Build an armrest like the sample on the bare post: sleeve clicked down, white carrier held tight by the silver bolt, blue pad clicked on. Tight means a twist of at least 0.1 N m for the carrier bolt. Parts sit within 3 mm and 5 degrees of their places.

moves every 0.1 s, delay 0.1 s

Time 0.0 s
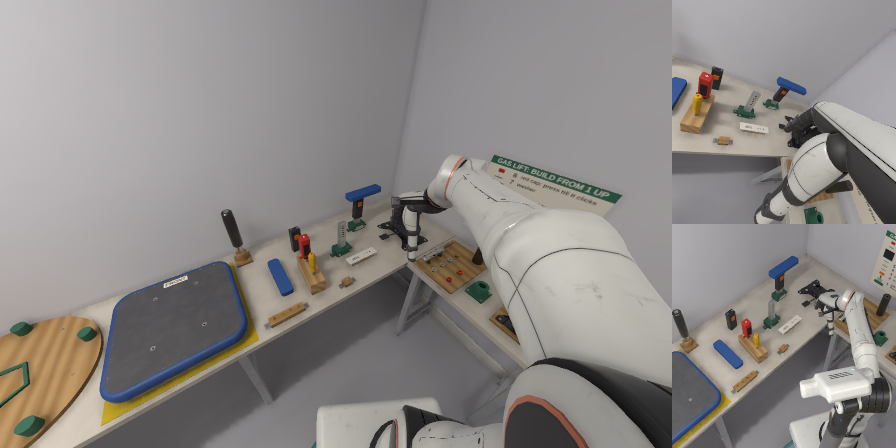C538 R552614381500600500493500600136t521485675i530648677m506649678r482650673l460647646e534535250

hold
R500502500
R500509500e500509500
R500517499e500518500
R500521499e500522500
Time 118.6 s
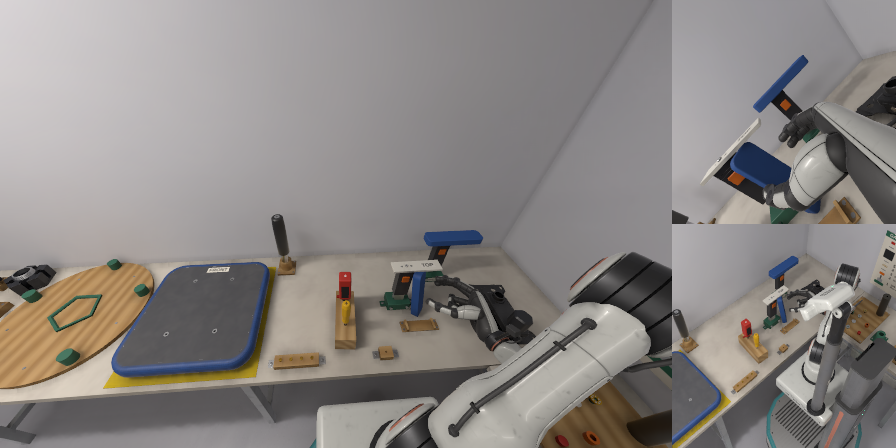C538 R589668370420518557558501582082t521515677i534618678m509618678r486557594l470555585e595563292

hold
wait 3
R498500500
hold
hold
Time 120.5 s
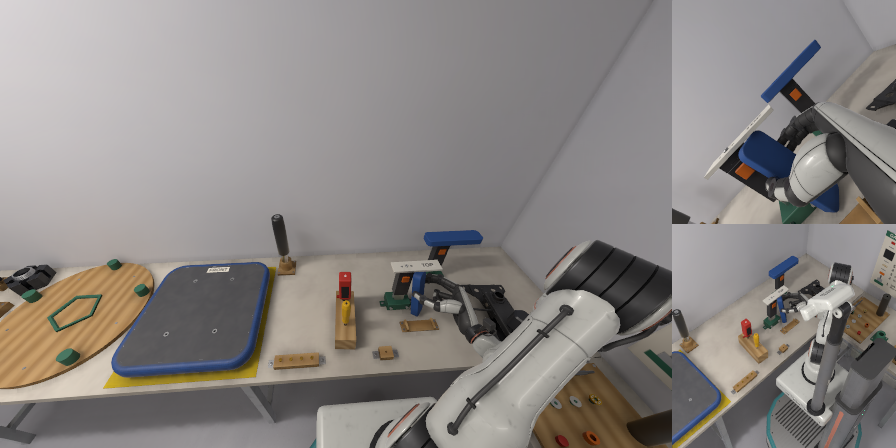C538 R578670376419517557558500582057t522526677i534604678m509604678r486557594l470555585e592564300

Rt500505499i500498499m500498499r500500499l500500499
Rt501520496i499492498m500493497r500500496l500501497
Rt502534493i498487497m500488496l501500496
Rt502536491i498484496m500485495r500500496l501501496
R501499499500499499500i498482496m499484495r500500496l501501496
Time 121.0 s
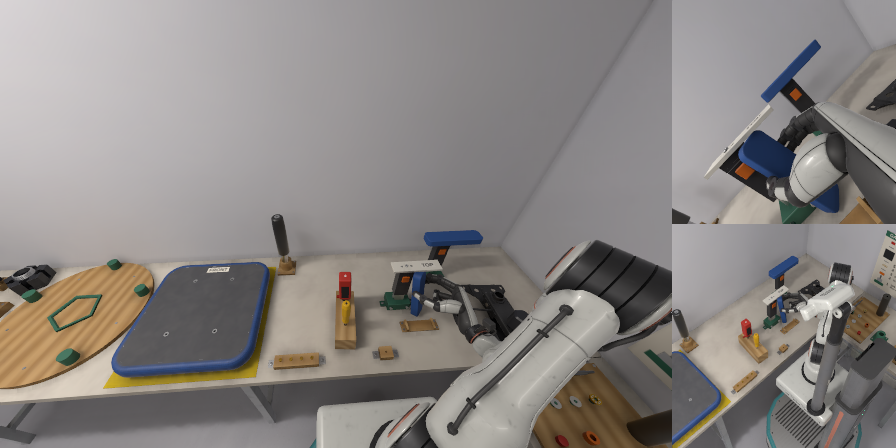C538 R578670376419517557558500582053t522528676i533602678m509602677r486557591l470556582e592564300

R502499500499496498500m499483495r500500496
R504498501498492497500r500501496l500501497
R506498503497487495500r500501496l500501497
R510498505497482492500
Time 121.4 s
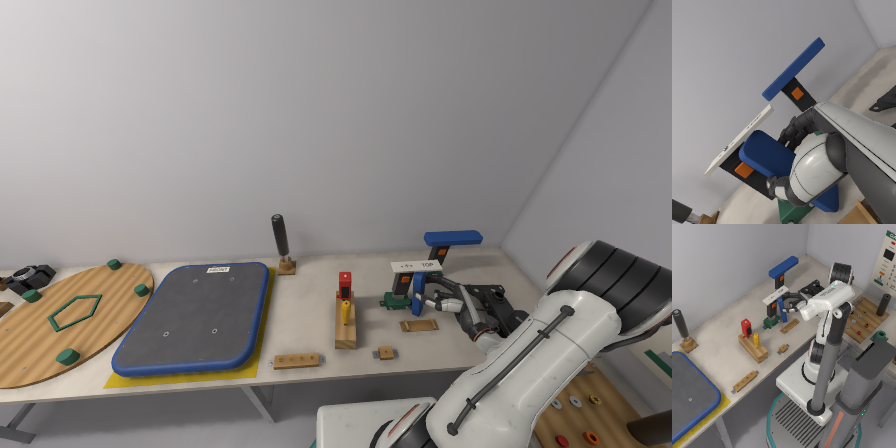C538 R579670376417519552552500585052t522529676i533602678m509602678r486557586l470557578e592564299

R511498507496478490500r500501496l500501497
R512498505496479488500
R511497502497482486500r499501497l500501497
R510496495497489484500
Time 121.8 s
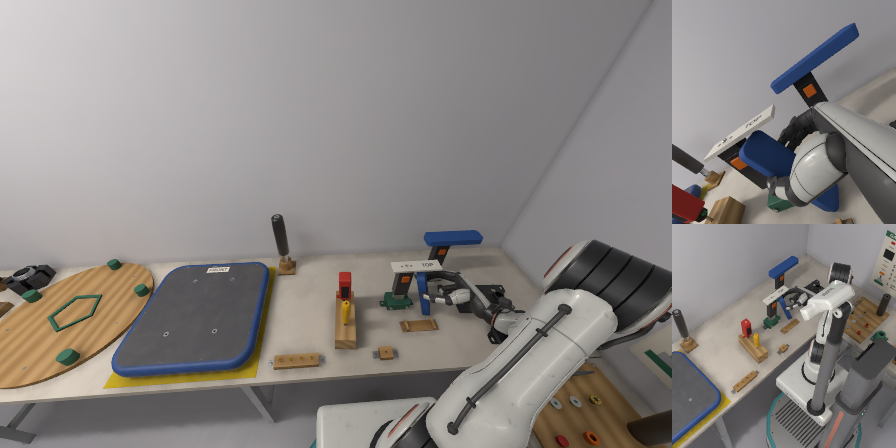C538 R583670377409534523525500597052t521529676i533602678m509602678r486558582l469559574e592565300

R509496489498495484500t504534491r499502498
R509494483498498484500
R508493480498498485500
R505491480499499490500
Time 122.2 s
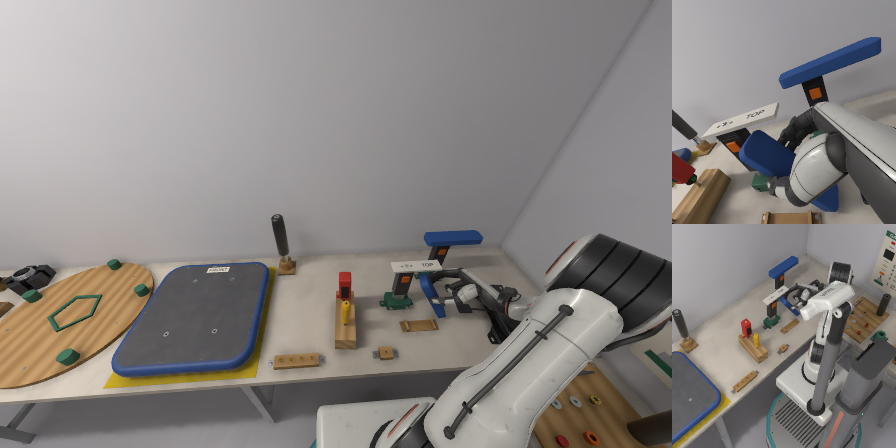C538 R588670372417555512513500599052t521529676i533602678m509602678r485560580l469559573e587558297

R501490481
R499489477498502501500
R498488473497503502500
R499481474497503496500
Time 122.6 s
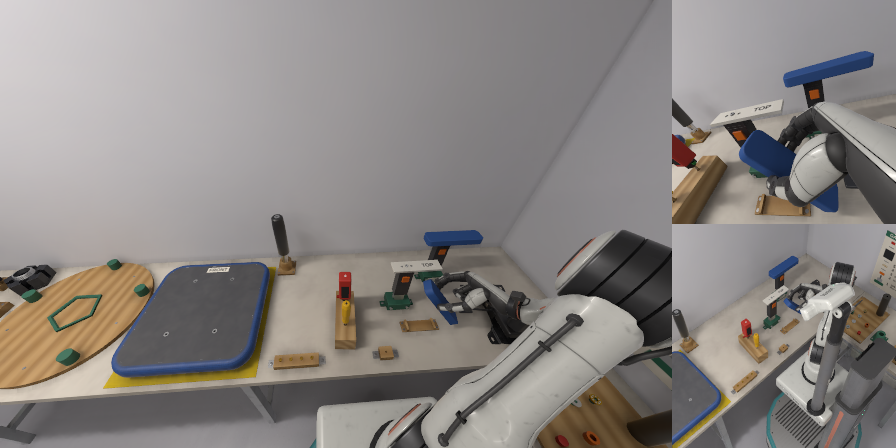C538 R590667363422562511514500599052t522529676i533602678m509602678r485560580l469559572e582552290

R501472480498501489500
R498464490498499483500
R493460500498497480500
R487458510498494479500
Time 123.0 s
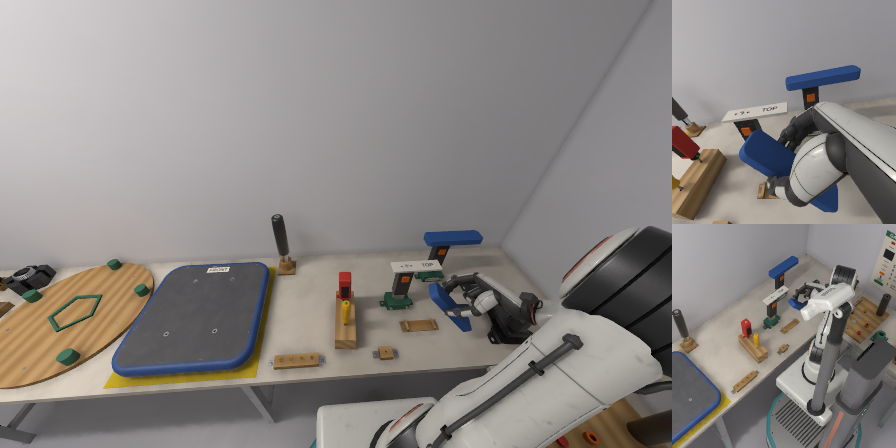C538 R590659355430570512518501598052t522529676i533602678m509602678r485560580l469559572e567541279

R483459517498493478500
R480462522499493477500
R478466525500493478500
R478475529500493479500
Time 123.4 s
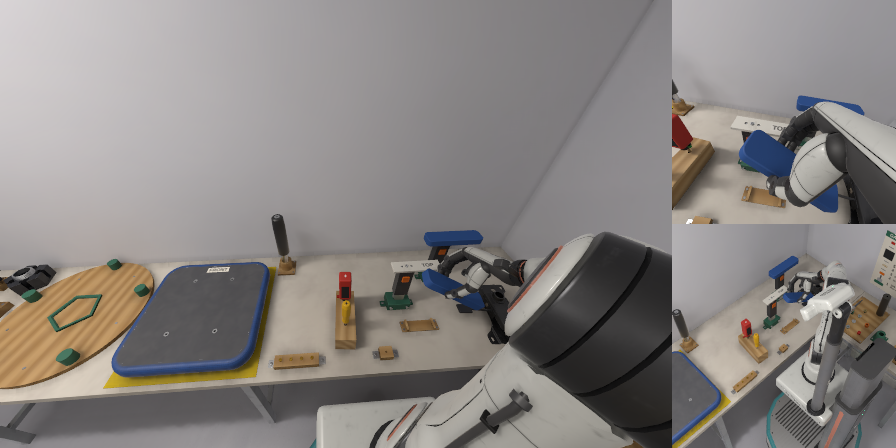C538 R585641361459591504509499600052t522529676i533602678m509602678r485560580l469559572e543535268

R478484533500493479500
R481494531500493482500
R485501527501494486500
R490505520501495491500
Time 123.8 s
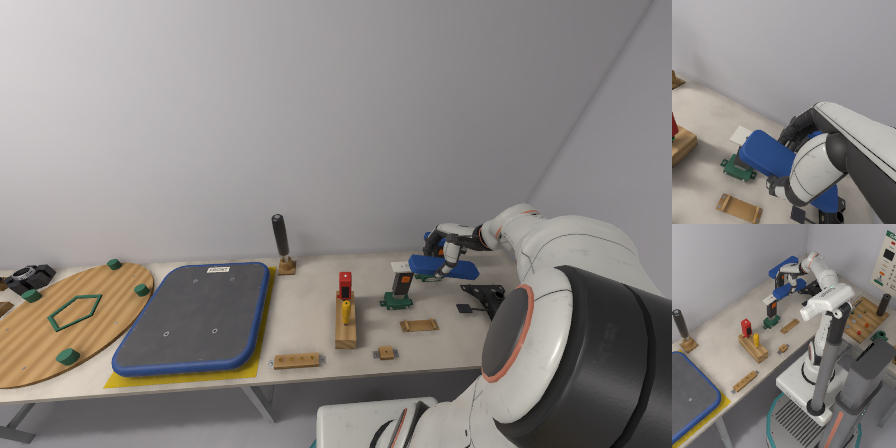C538 R579634372486599500500500600052t522529676i533602678m509602678r485560580l469559572e537535262

R493505513501497494500
R497504506501499497500
hold
hold
